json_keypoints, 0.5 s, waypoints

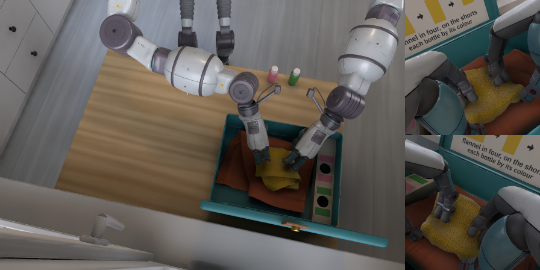R 850 210 818, 9 28 -96, 100 -2 8, 37, tips 21 29 153, 29 87 154, 6 86 154. L 867 299 817, 1 -30 -95, -90 42 -14, 37, tips 21 -29 153, 30 -87 154, 6 -87 154. Camera 1217 38 1873, -37 -4 -93, 0 100 -4
{"right": {"points": [839.1, 176.5, 932.9, 821.3, 210.5, 815.7, 878.0, 209.2, 820.5], "thumb": [21.2, 29.4, 153.2], "index": [29.4, 87.1, 154.5], "middle": [5.9, 86.3, 154.3]}, "left": {"points": [865.6, 334.9, 931.5, 841.6, 310.7, 812.9, 892.9, 286.9, 821.2], "thumb": [21.2, -29.1, 153.1], "index": [30.0, -86.7, 154.1], "middle": [6.0, -86.6, 154.2]}}

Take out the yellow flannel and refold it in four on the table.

{"right": {"points": [837.9, 165.1, 1016.8, 815.1, 185.0, 897.3, 871.4, 187.0, 900.2], "thumb": [21.1, 29.0, 153.1], "index": [29.4, 86.9, 154.4], "middle": [5.8, 87.2, 154.6]}, "left": {"points": [865.5, 349.2, 1013.4, 841.0, 340.0, 892.9, 889.9, 311.7, 898.5], "thumb": [21.2, -28.1, 153.1], "index": [30.0, -86.6, 154.1], "middle": [5.9, -87.2, 154.4]}}
